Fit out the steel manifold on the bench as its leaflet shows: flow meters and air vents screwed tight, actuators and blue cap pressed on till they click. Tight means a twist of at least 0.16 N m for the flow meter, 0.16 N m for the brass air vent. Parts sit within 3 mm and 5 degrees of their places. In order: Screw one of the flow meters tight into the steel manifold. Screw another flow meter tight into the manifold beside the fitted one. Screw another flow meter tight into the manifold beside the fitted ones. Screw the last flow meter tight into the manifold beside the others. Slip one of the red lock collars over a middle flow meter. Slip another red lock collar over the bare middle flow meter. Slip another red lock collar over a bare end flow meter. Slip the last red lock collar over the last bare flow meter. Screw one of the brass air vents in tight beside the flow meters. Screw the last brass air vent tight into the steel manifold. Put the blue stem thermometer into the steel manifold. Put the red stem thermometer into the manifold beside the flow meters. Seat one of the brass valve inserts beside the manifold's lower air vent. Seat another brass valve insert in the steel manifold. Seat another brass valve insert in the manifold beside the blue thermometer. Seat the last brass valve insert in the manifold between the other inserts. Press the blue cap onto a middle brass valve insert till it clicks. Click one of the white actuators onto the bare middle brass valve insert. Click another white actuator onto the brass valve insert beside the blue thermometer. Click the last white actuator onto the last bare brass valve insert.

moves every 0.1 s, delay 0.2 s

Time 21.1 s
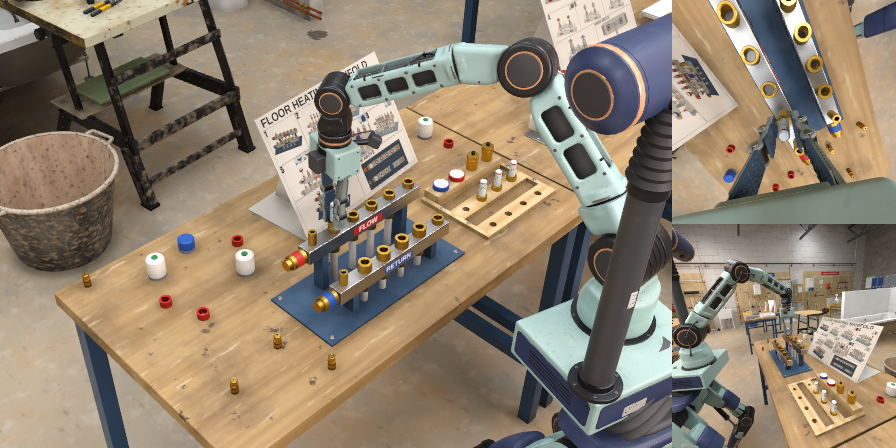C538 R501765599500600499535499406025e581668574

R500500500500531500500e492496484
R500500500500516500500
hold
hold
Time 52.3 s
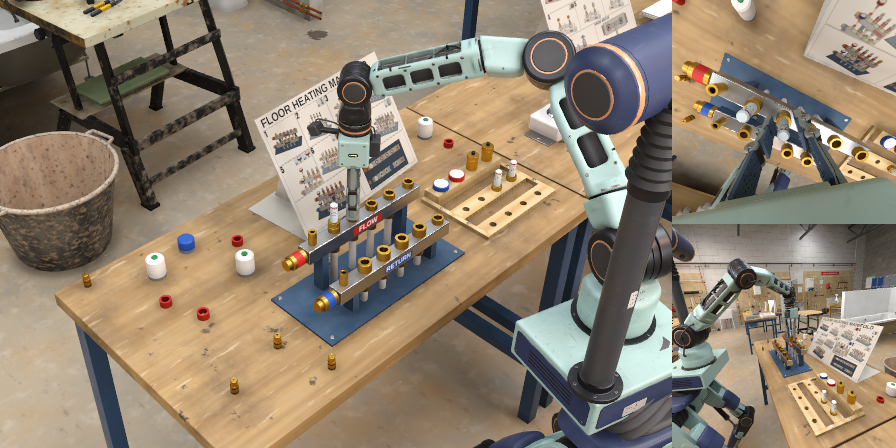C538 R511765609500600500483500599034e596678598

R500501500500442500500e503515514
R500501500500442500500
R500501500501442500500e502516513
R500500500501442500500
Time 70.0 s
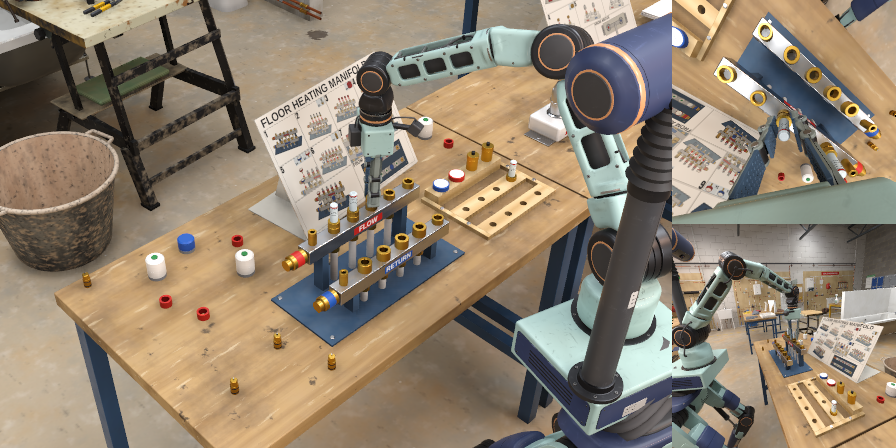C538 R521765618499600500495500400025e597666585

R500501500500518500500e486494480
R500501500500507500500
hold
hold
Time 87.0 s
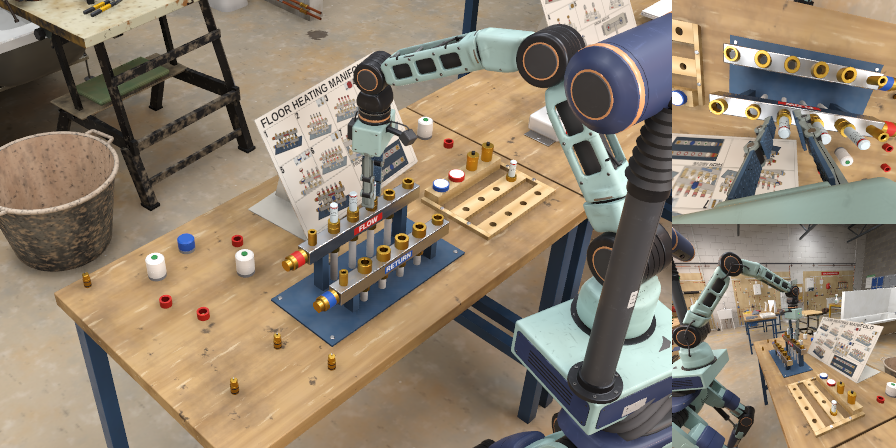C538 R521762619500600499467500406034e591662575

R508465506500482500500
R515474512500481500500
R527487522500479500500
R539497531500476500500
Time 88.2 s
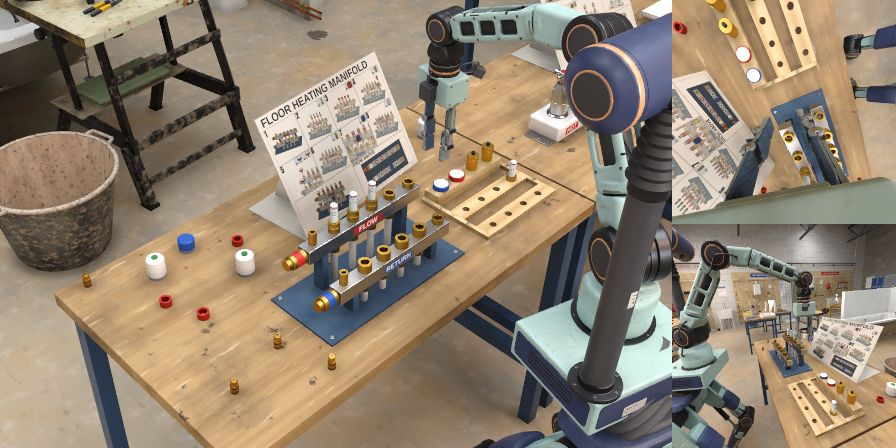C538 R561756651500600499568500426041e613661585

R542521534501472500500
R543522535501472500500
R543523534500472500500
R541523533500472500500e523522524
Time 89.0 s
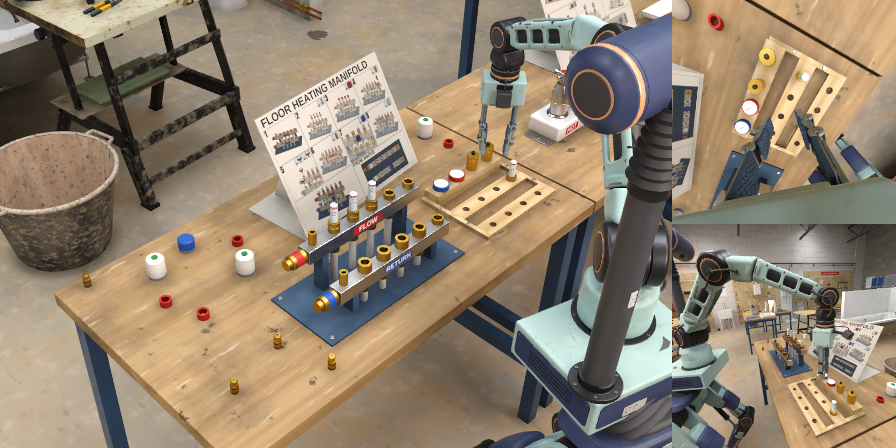C538 R598776681500600499600500502041e631678605

R523520519501486500500
R513515511501494500500
R505508504
R501502501
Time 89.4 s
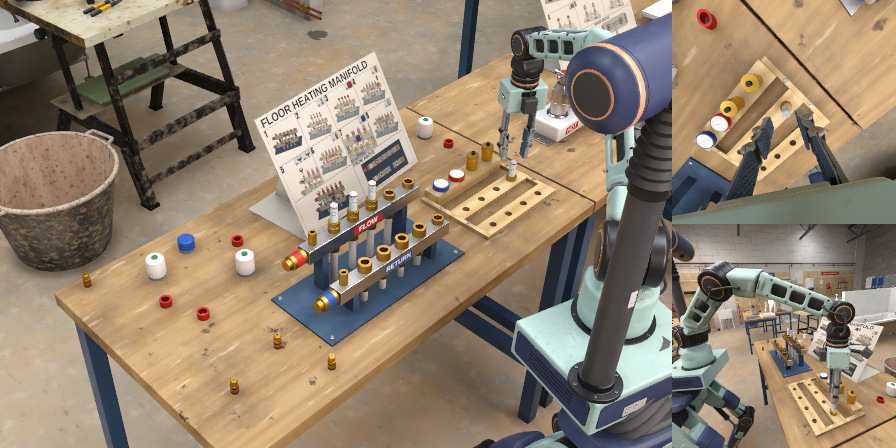C538 R609786689500600499597500525041e636687611

hold
hold
R500508499
R500517498
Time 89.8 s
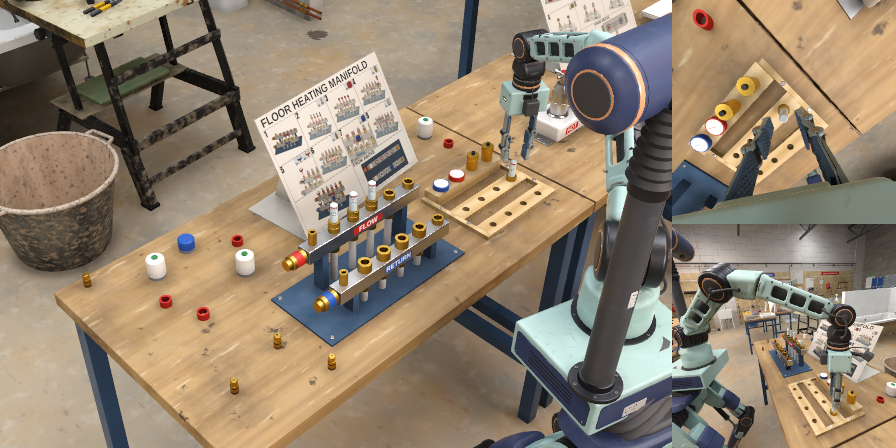C538 R609786689500600499597500525041e636688611

R499526499
R499530500
R499526500
R500516500
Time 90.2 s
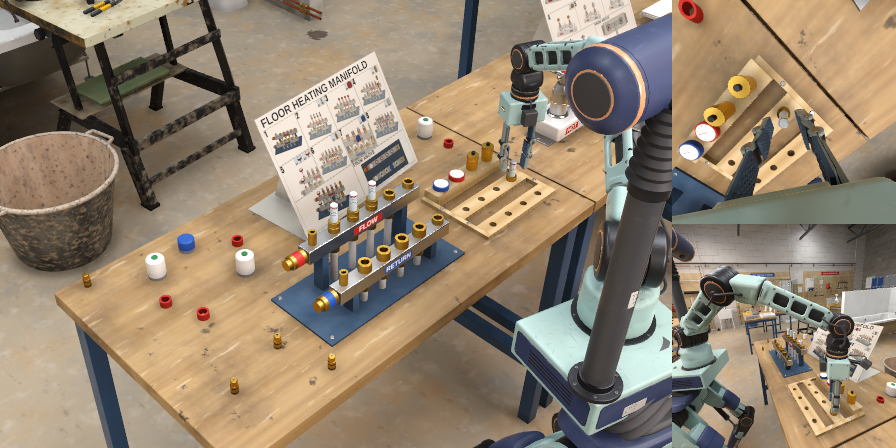C538 R609796689500600499597500525041e636691613

R501507500
hold
hold
R500500500500499500460
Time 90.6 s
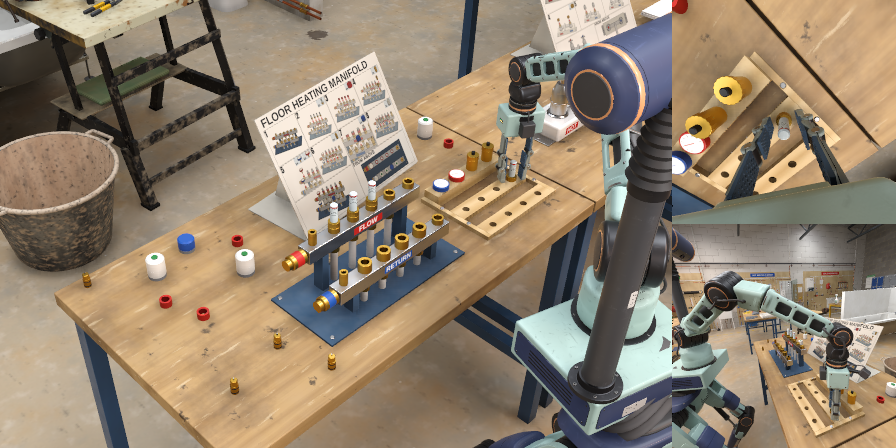C538 R609800689500600499597500525041e636693614

hold
hold
hold
hold
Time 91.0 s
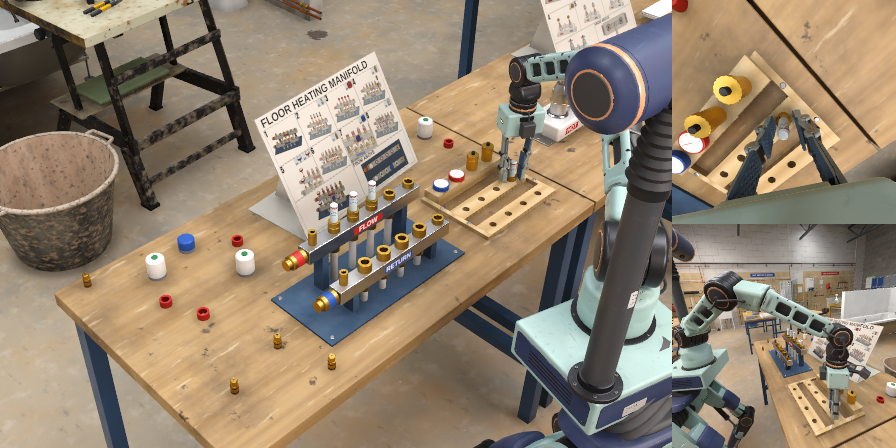C538 R609800689500600499597500525025e636693614

hold
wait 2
R499491500
R498481499500498500500
R493468494500489500500
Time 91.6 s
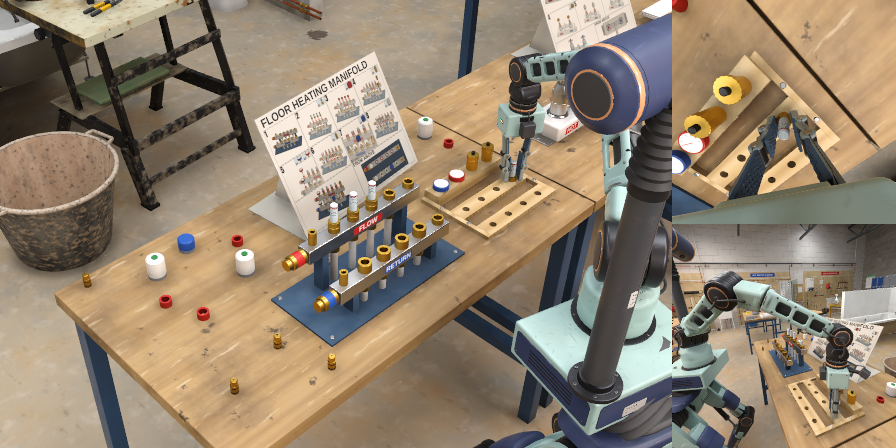C538 R609800689500600499597500525025e636693614

R486459489500477500500
R479459484500461499500e504479486
R475467480500450499500
R472473478499445500500
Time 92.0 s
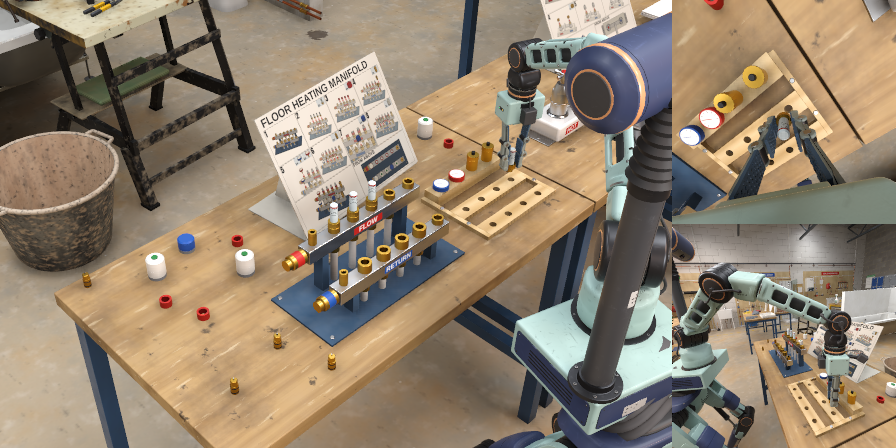C538 R605785686500600500587500548025e637684609

R470476477499444500500
R469480477499444500500
R469482476499445500500e502495496
R468484475499445500500e503498497
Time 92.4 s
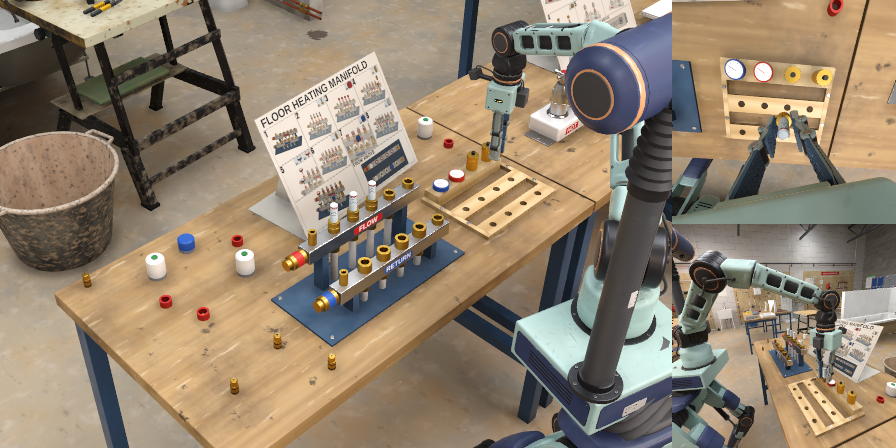C538 R592774676501600500523499597025e637678605

R469486475499445500500e500499498
R467487475499444500500e498500500
R467488474500445500500e498501502
R467489474500445500500
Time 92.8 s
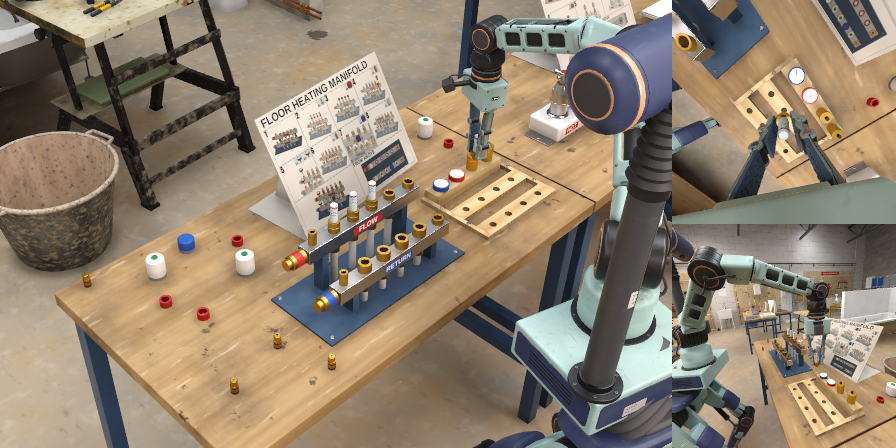C538 R579767665501600500442501582025e637677604

R466490474499444500500
R466491473499444500500
R466493474499445501500
R466493473499444501500e490511509
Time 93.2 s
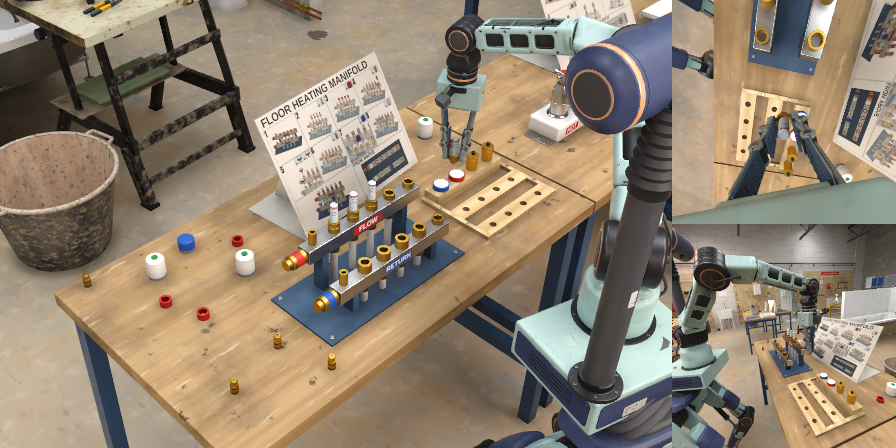C538 R564762654501600500401501511025e634678605

R466494474500445500500e487513510
R466495474500445500500e484513510
R467496474500448500500e482512509
R471498477500460501500
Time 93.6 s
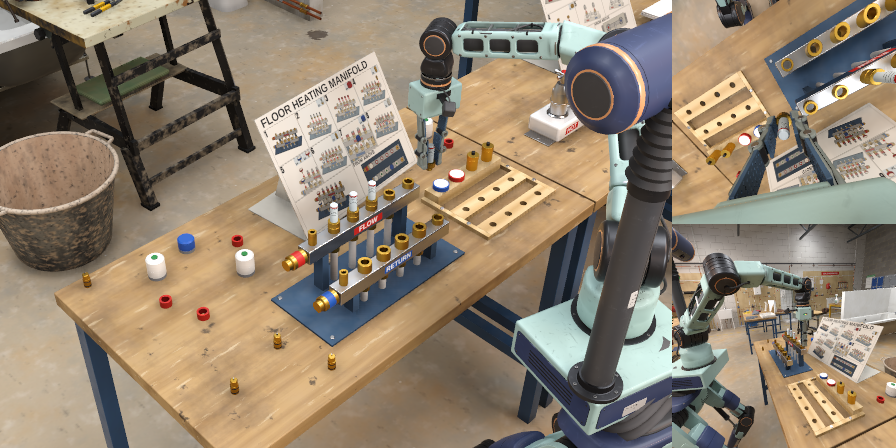C538 R549759642501600500426501433025e628683609

R476501481499473500500e485516509
R478501482499479500500e486542522
R481503485499485500500e486553525
R485506489500492500500e486535514
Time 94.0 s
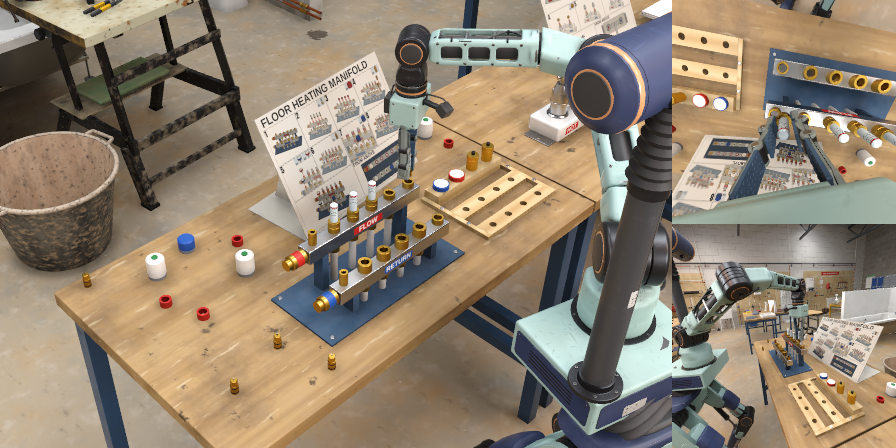C538 R537759632501600500473500404025e621693615

R489506492500497500500e490513504
hold
hold
hold
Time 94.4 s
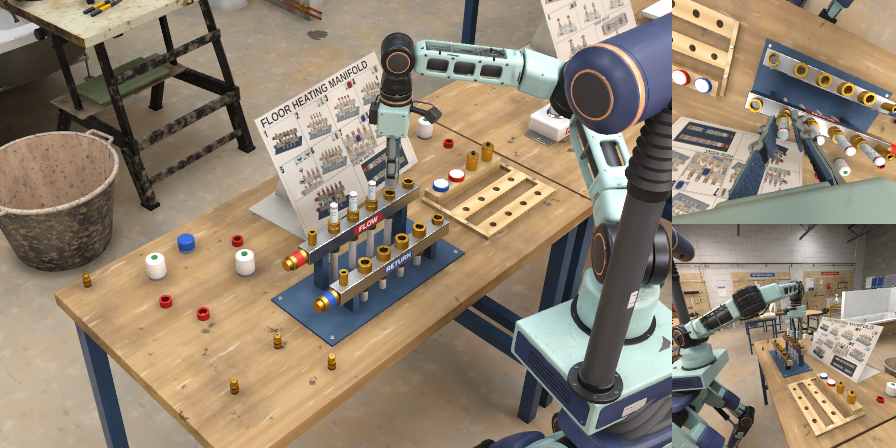C538 R531760628501600500485500401025e617703618

R500500500500499500500
hold
hold
R499503500500501500500
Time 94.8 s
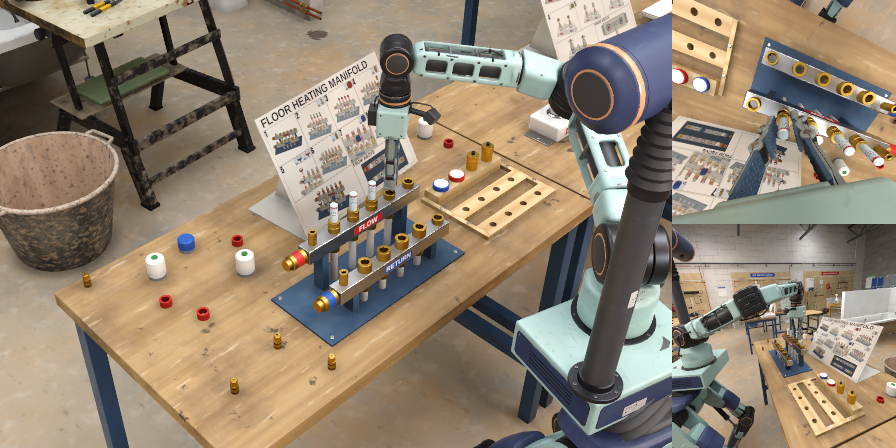C538 R531761628501600500485500401025e617703619

R498507501
R498508501
R499506500501500501500
R500505500
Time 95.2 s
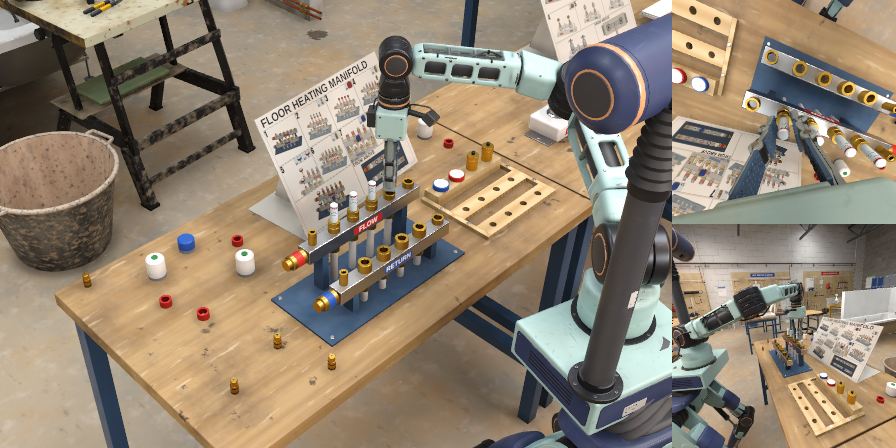C538 R530763628501600499485500401025e616704619

R500505500500502500500
R500504500499512500500
R500503500500525500500
R500503500500541500500e500494498
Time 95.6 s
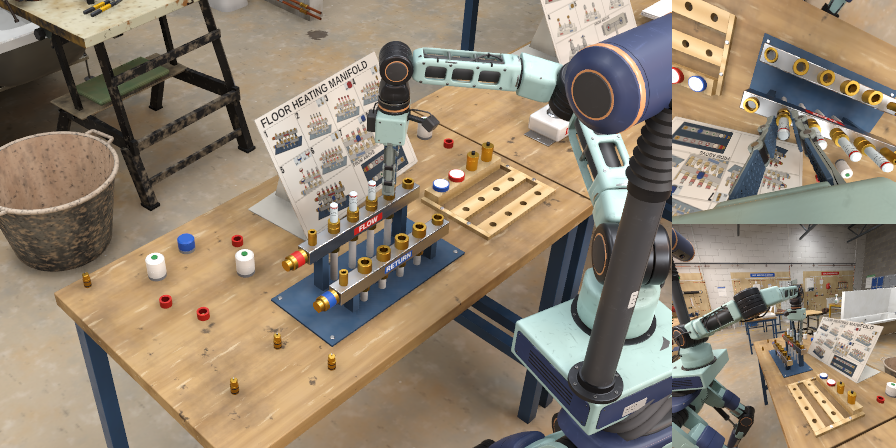C538 R530764628500600500481500402025e617703619

R500503500499552500500
R500503500499557500500e500489495
R500503500499559500500
R500503500500559500500e500487494
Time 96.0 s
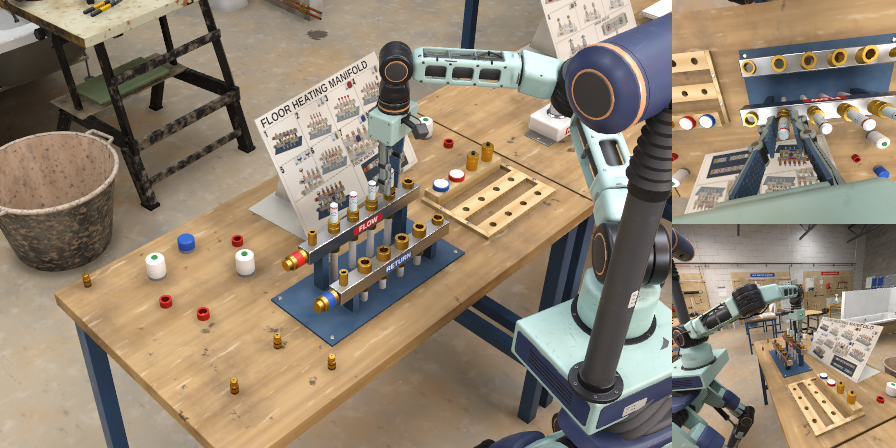C538 R530764628500600500426500433025e617699617

R500503500500558500500
R500503500499558500500e499487494
R500502500499558500500
R500502500500558500500e498486492
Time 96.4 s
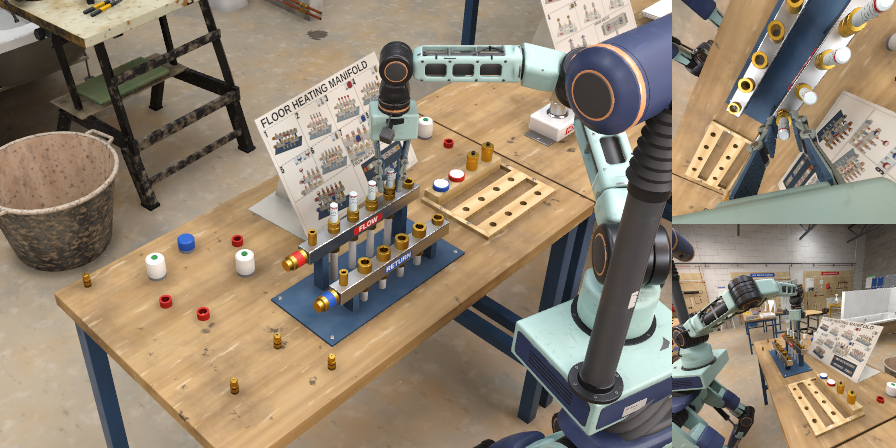C538 R531764628500600500401500515025e617693614

R500502499500559500500
R500502499500559500500e497485490
R500502499500558500500
R500502499500558500500
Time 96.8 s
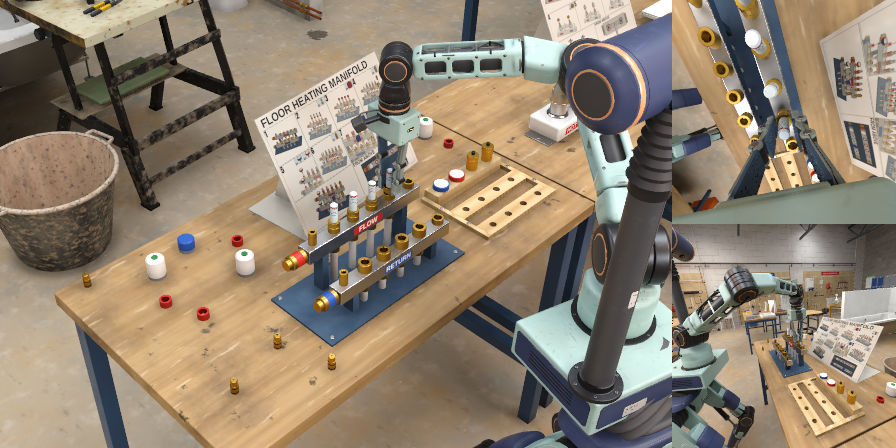C538 R531765628500600500448500586025e616686610

R499502499500557500500e495486489
R499502500499557500500
R499502500499558500500
R499502499500558500500e493486487
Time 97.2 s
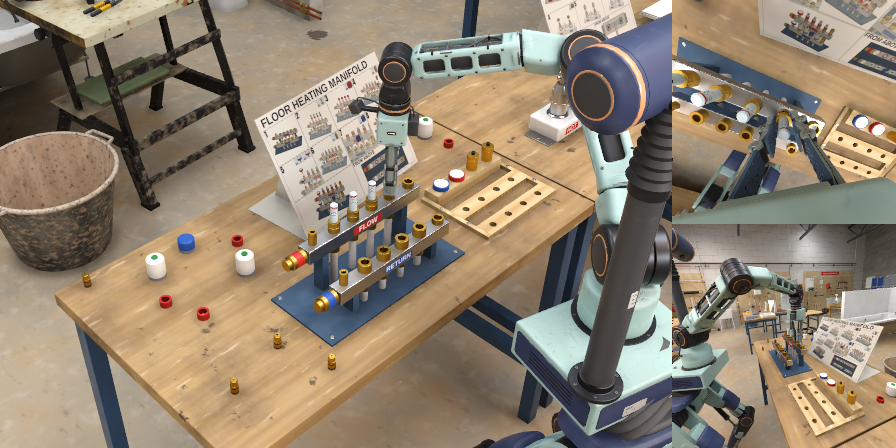C538 R531765628500600500533500594025e614679605

R499502500500557500500
R499502500500557500500
R499502500500558500500e492488487
R499502500500558500500
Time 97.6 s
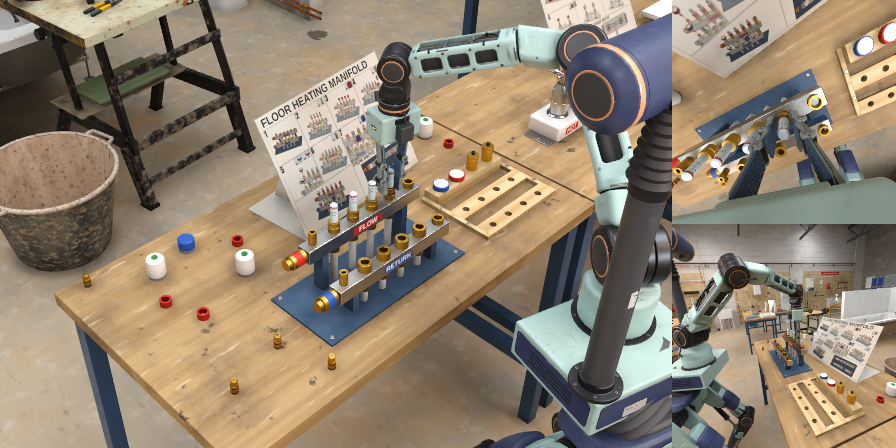C538 R531765628501600500594500535025e610673599

R499501500500558500500e492490487
R499501500500557500500
R499501500500557501500
R499501500500558500500e491492487
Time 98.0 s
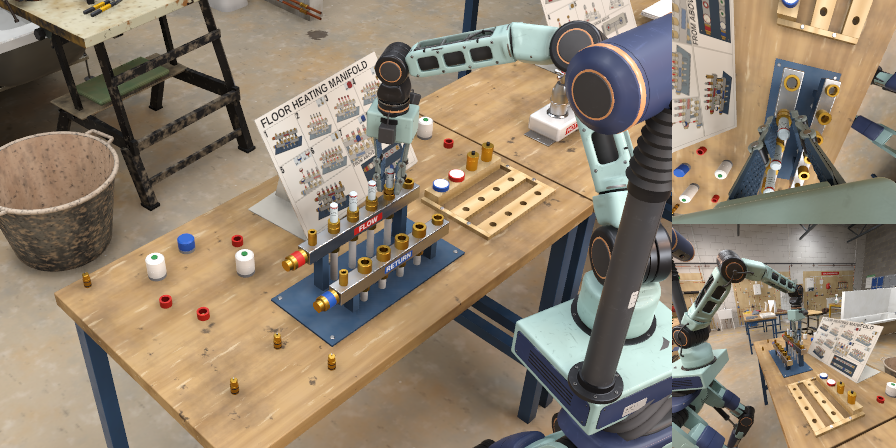C538 R530765628501600500586499450025e606669593

R499501500500557500500
R500501500500558500500
R500501500500556500500
R500501500500545500500
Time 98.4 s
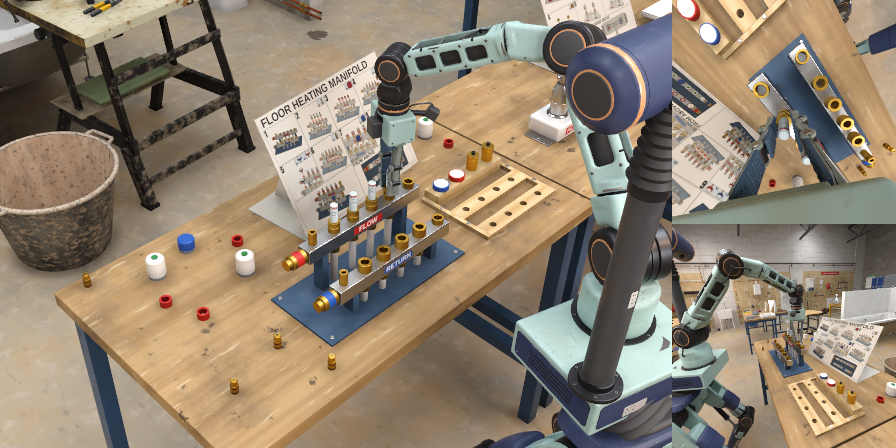C538 R530765628500600500516500401025e602665587

R500501500500532500500e485494483
R500501500500518500500
hold
hold
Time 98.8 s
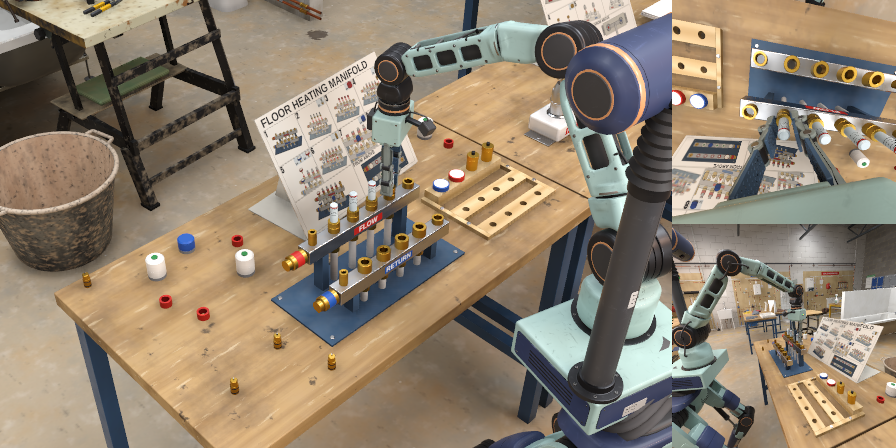C538 R530765628500600500457500410025e597663581

R500501500500499499510
R500501500500499499509
hold
hold
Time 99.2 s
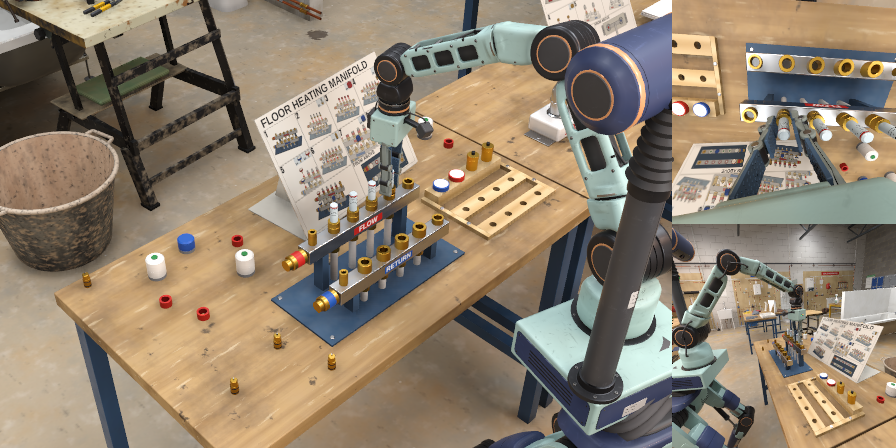C538 R530765628500600500455500411025e597663581

hold
hold
R499500499500498500500
R500499500500488500500e497498495
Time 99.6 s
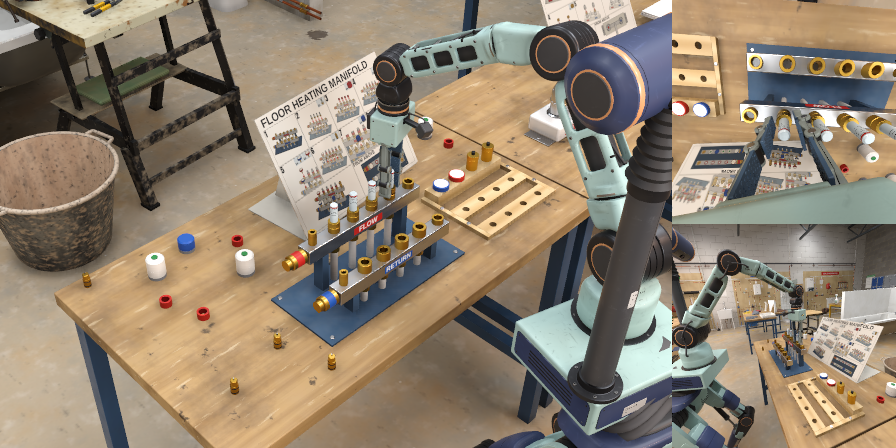C538 R530765628501600500456500410034e597663581

R501499500500475500500
R501499500500459500500
R501500500500448500500
R500500501500444500500
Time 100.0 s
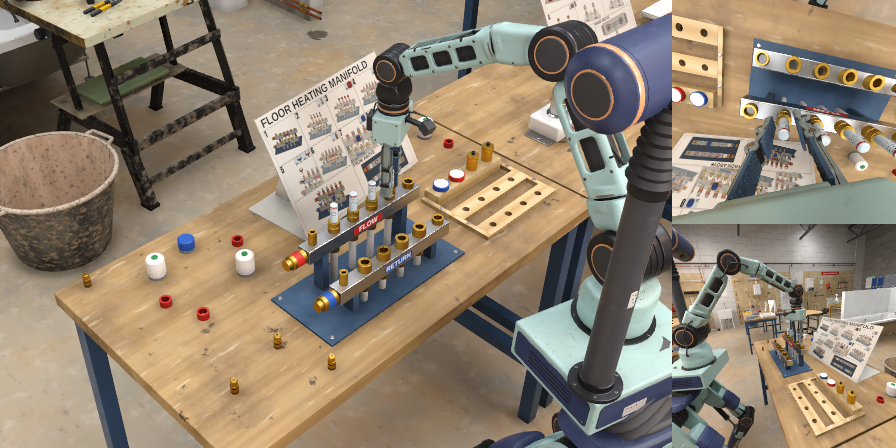C538 R530765628501600500481500402034e597663581

R500500500500443500500
R500500500500442500500e510505513
R500500500500442500500
R500500501500443500500
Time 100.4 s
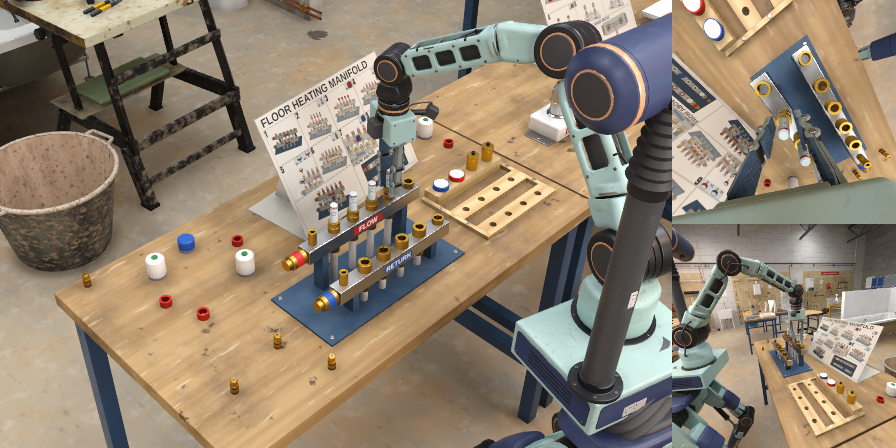C538 R531765628500600500562500422034e601664585

R500500500500442500500
R500500500500442500500e511508514
R500501500500442500500
R500501500500443500500
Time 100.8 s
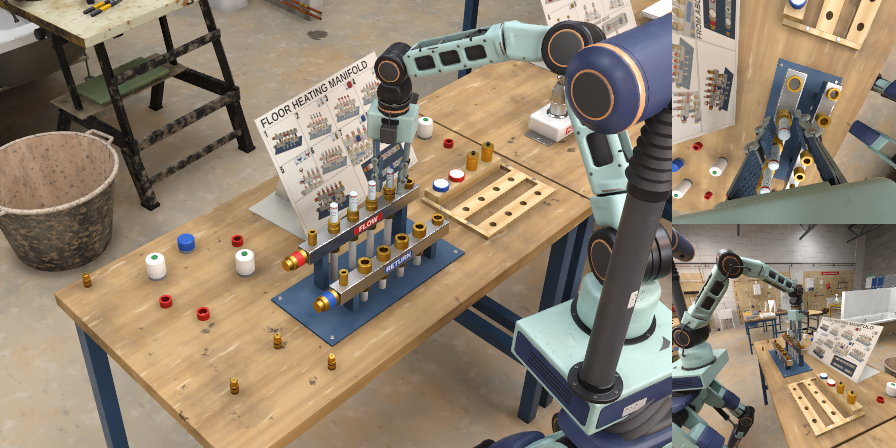C538 R531765628500600500600500498034e605667591

R499500499500442500500e509510514
R500500500500442500500
R500500501500443500500
R500500500500442500500e508513515
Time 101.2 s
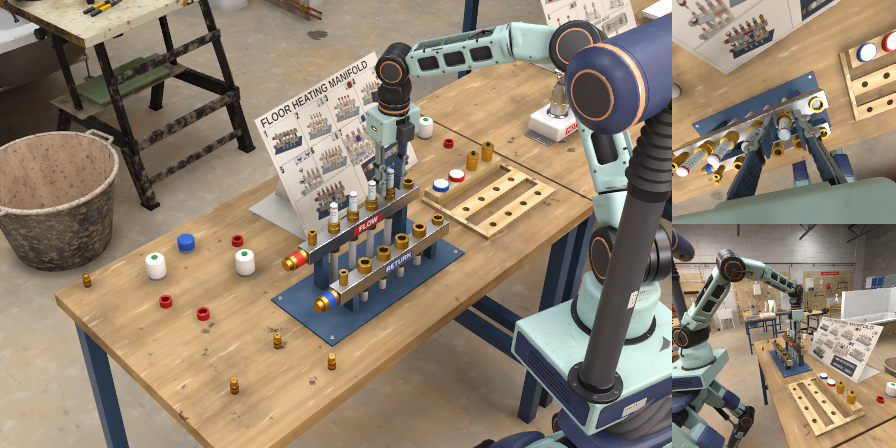C538 R530765628500600500566500575034e609671596

R500500500500443500500
R501501500500443500500
R500500500501442500500e507515514
R500500500501442500500
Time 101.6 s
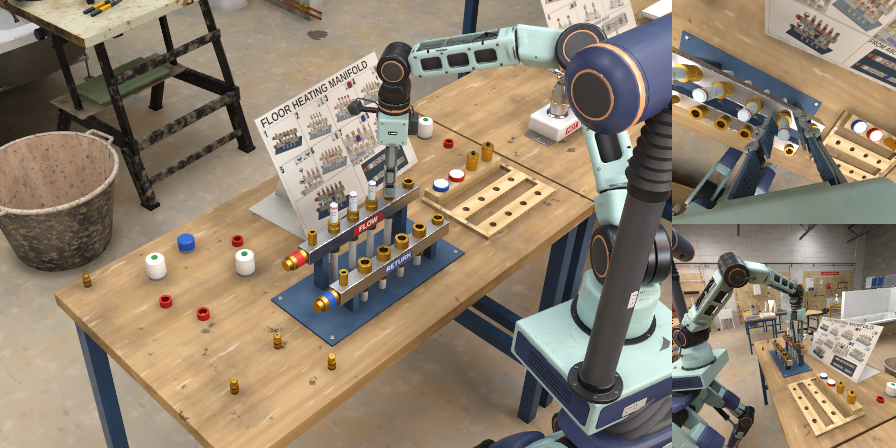C538 R530765628500600500484500599034e612677602

R500501500500442500500
R500501499500442500500e504517513
R500500500500442500500
R500500501500443500500
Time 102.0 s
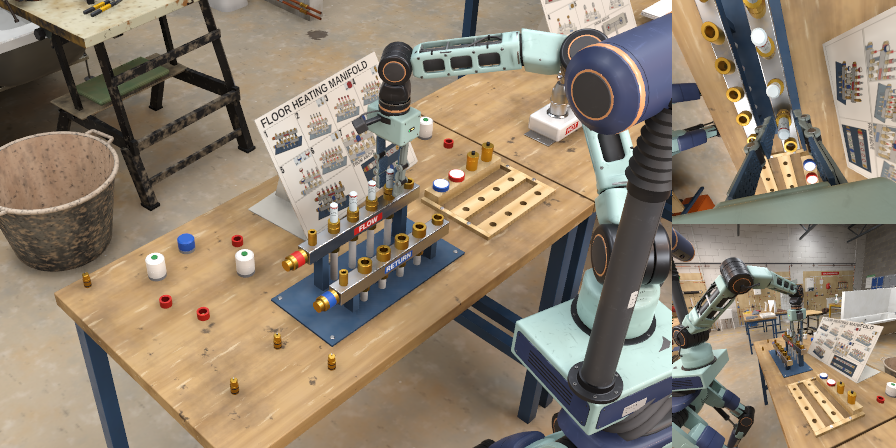C538 R530765628500600500414500550034e615684608

R499500500501443500500e503516511
R500501499501442500500
R501501500500442500500
R500500500500442500500e502522511
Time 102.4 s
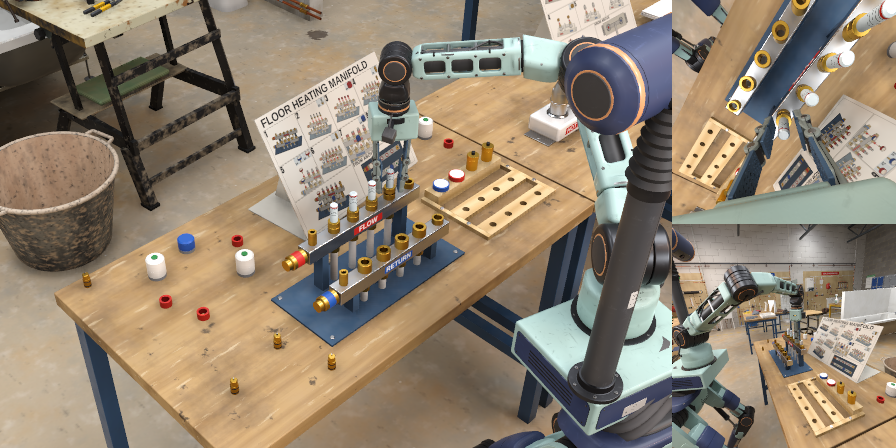C538 R530765628500600500406500466034e617690613

R500500500500445500500
R500501500500454500500e500516507
R500500500501468500466e500516507
R500500500500483500500
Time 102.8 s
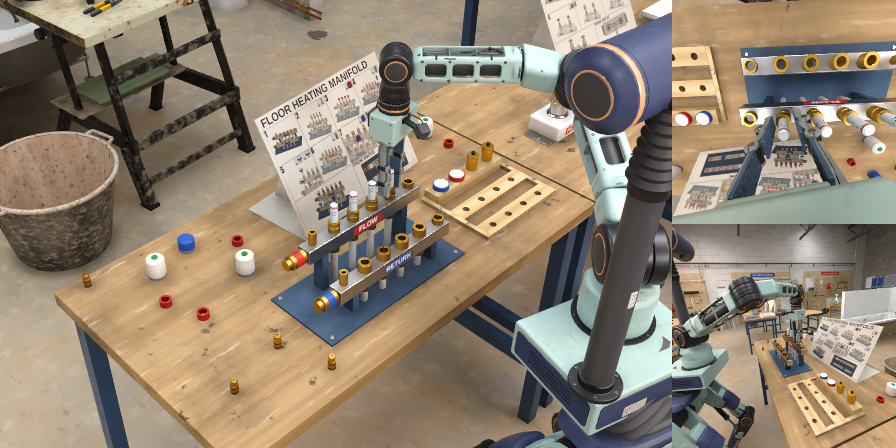C538 R530765628500600500469500405034e617698617

R500500500500494500500
R500500500
hold
hold
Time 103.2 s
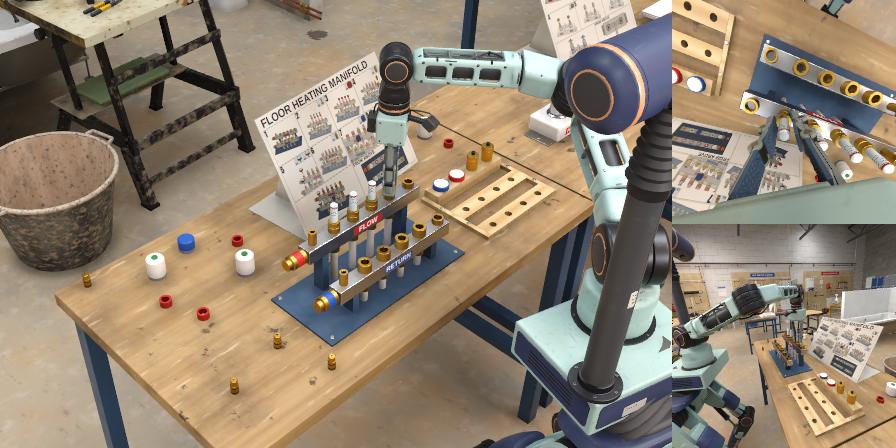C538 R530765628500600500485500401025e617701618

R500500500500503500500
R500500500500513500500
R500500500500525500500e499497499
R500500500500540500500
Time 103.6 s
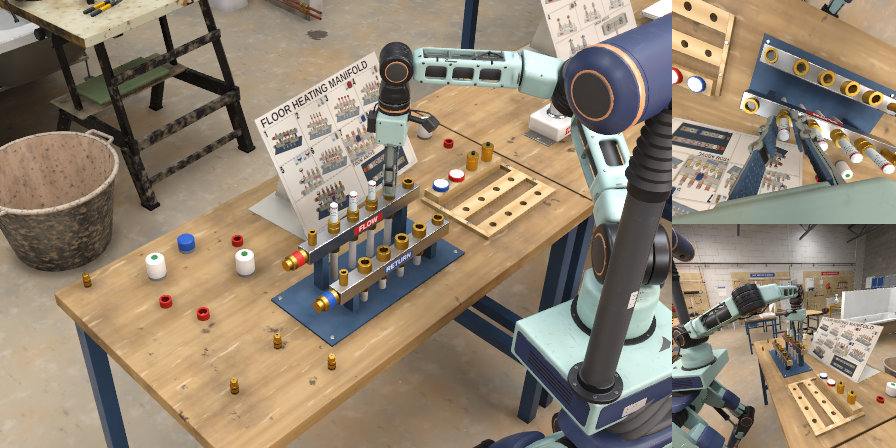C538 R530765628500600500481500402025e617700618

R500500500500552500500
R500500500500556500500e499486494
R500500500499557500500
R500500500499558500500
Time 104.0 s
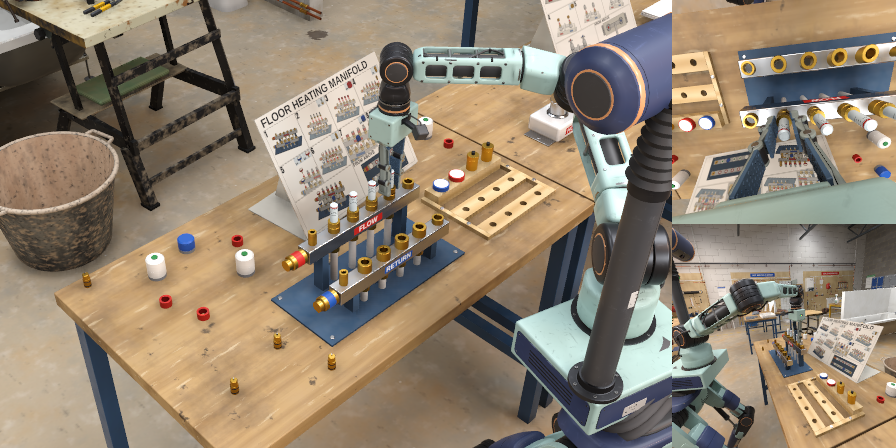C538 R530765628500600500419500442025e617696616

R500500500500559500500e498485492
R500500500500559500500
R500500500500558500500
R500500500500557500500e496486490
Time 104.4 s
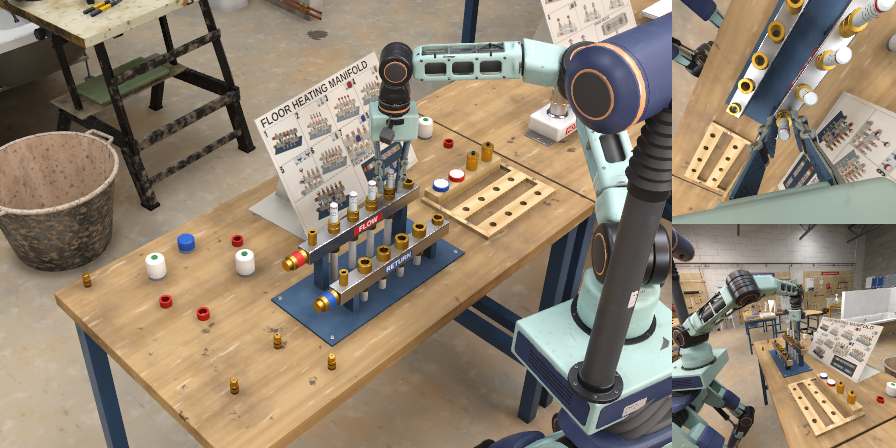C538 R530765628500600500401500515025e617689612

R500500500500558500500
R500500500500558500500
R500500500499558500500e494485489
R500500500499557500500
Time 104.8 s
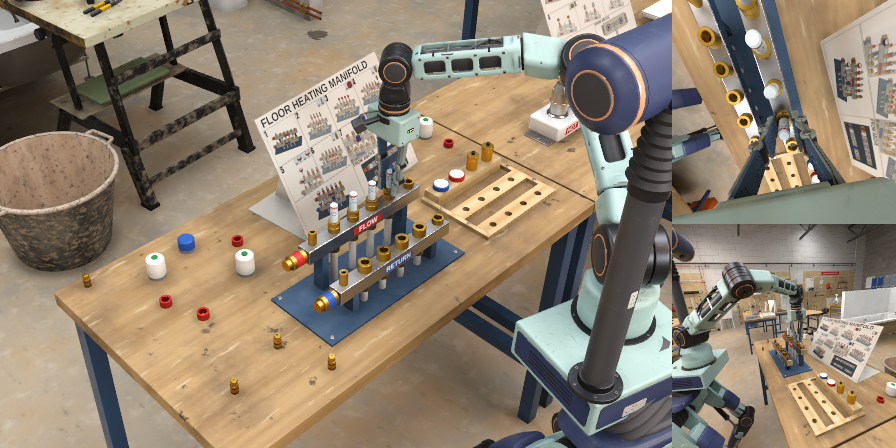C538 R531765628500600500449500586025e615682607

R500500500500558500500e493487488
R500500500500558500500
R500500500499558500500
R500500500499558500500e491488487
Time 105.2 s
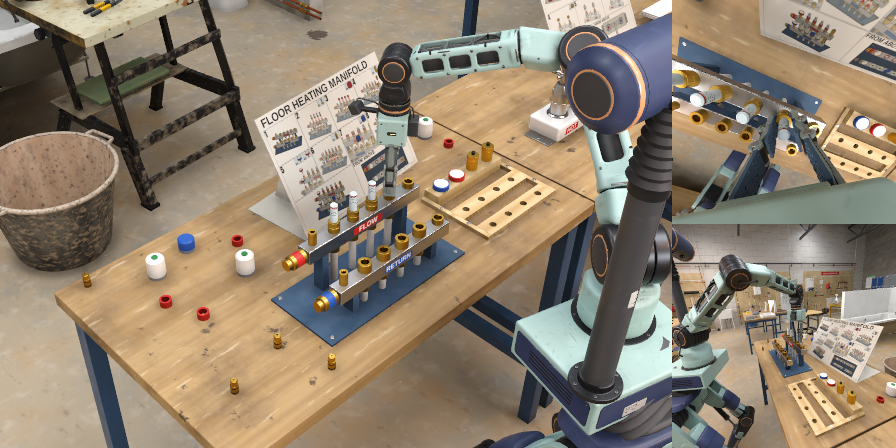C538 R531765628500600500533500594025e612676601

R500500500500558500500
R500500500500558500500e492490488
R500500500500557500500
R500500500500558500500
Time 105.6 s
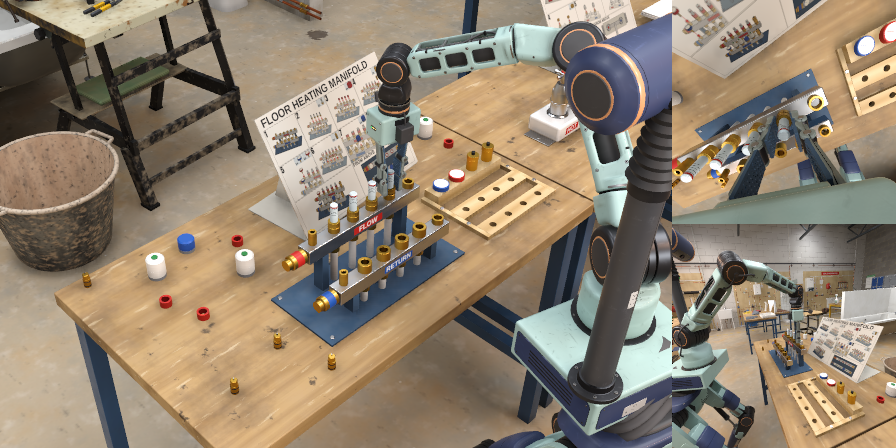C538 R531765628500600500594500535025e608671595

R500500500500558500500
R500500500500558500500e492493488
R500500500500558500500
R500500500500559500500
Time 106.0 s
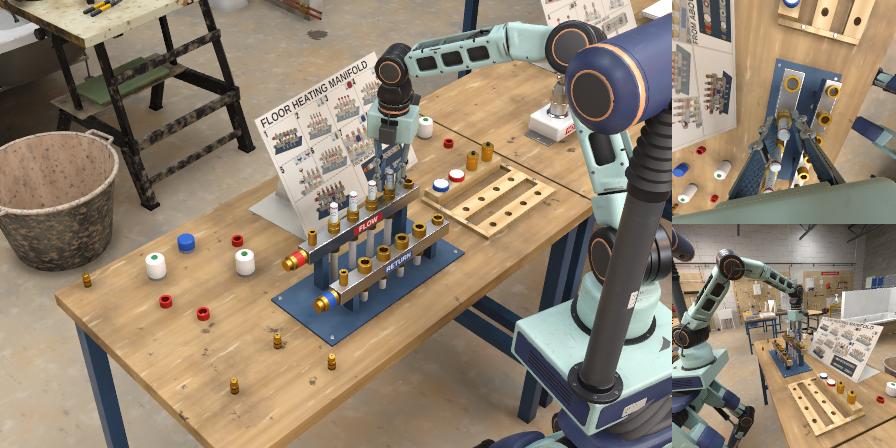C538 R531765628500600500587500450025e604667590

R500500500500558500500e492494489
R500500500500557500500
R500500500500555500500
R500500500500546500500
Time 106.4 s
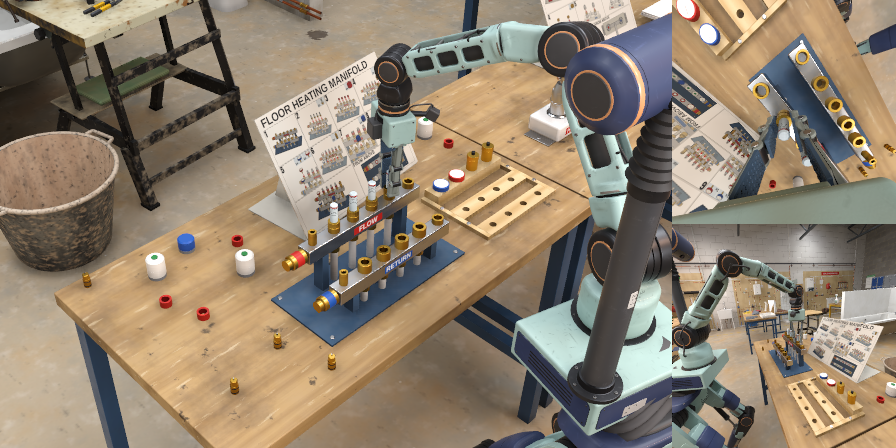C538 R531765628500600500516500401025e600664584

R500500500500533500500
R500499500500518500500e494498492
hold
hold
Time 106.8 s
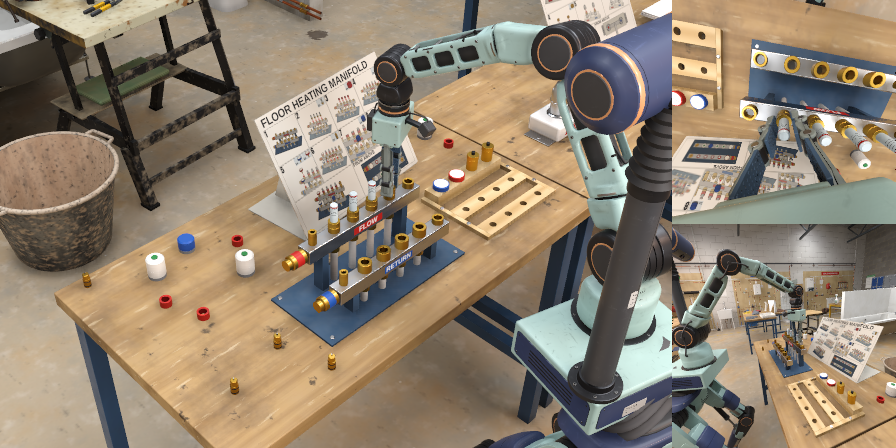C538 R531765628500600500457500410025e597663580

hold
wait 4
R500498500500500500510
R500498500500500500509
hold
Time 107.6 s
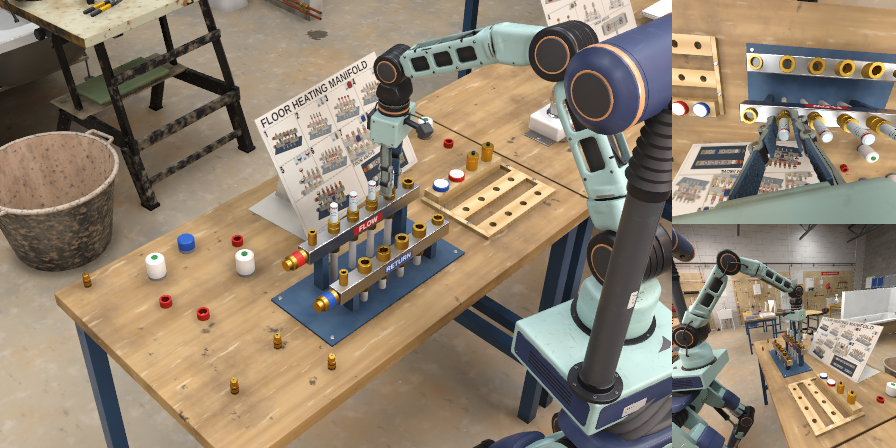C538 R531765628500600500456500410025e596663580

hold
R500501500500493500500e498499498
R500501500500482500500
R500500499500467500500
